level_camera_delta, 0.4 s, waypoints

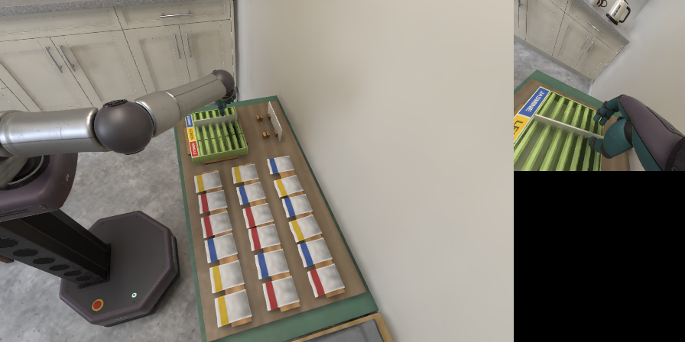R -108 686 757, 0 100 2, -5 -2 100, 28, tips 15 26 125, 23 68 125, 6 68 125, -10 40 66, -22 39 60. Base. Camera 808, 3 82 57, 100 -3 0

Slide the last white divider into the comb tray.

R542492504499559500499t500500500i500500500r500500500l500500500 B500500500
